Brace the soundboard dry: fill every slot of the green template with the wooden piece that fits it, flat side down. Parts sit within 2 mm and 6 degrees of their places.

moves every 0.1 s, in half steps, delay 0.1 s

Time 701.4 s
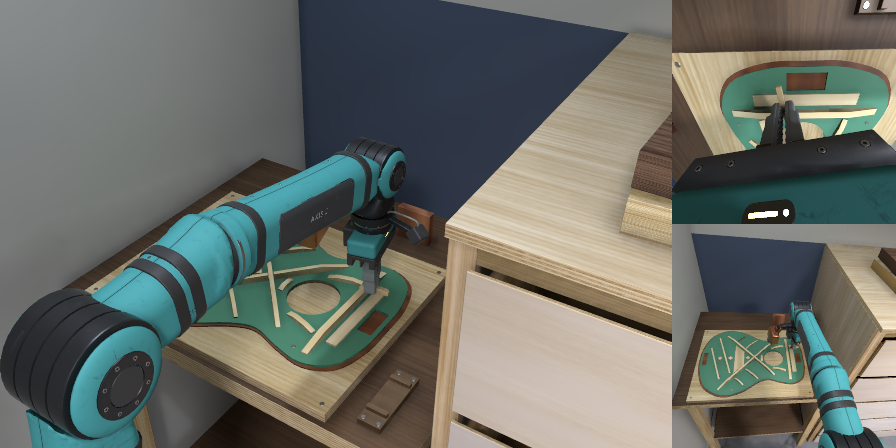C534 R506695496500600499466500406006

R397498625501464502500
R400498626501462502500
R400498626501462502500
R400500626501462502500
R400500626503464501500
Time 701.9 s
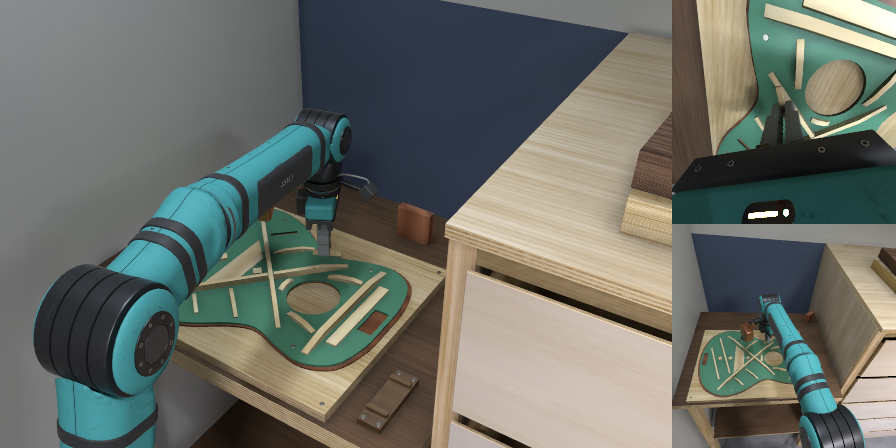C534 R486694522500600499492499400006

R402502622502466499500
R413510609502470499500
R427520589500474500500
R451526559501484502500
R473526532
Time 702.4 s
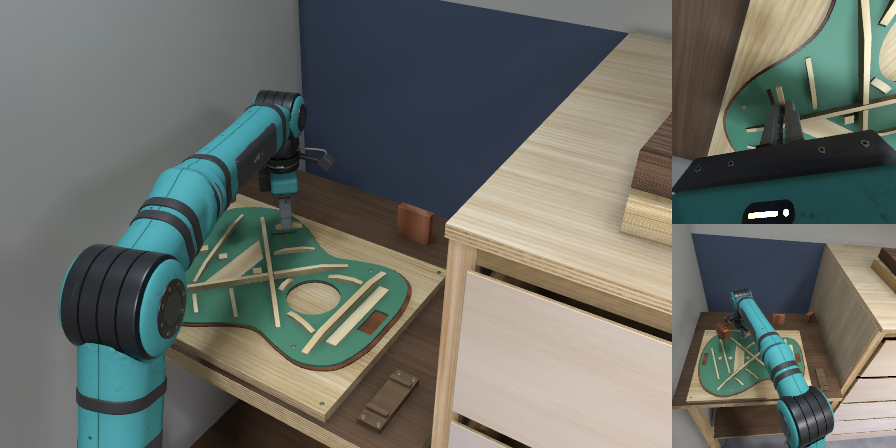C534 R468697546501600499514499401006

R488518512
R495508503
hold
hold
hold
hold
